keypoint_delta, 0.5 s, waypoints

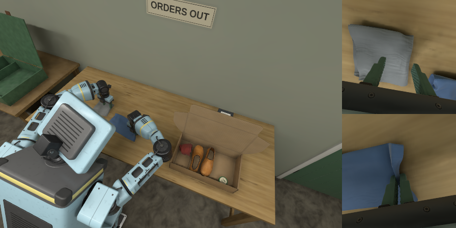R -190 1057 620, -6 100 4, 87 7 -49, 6. L -440 1024 845, -9 100 4, 90 10 -42, 52. Base. Camera 1071, 5 79 61, 100 -6 0

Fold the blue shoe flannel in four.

R501503500505500497497500502 L502527493502500504496500489 B500500500
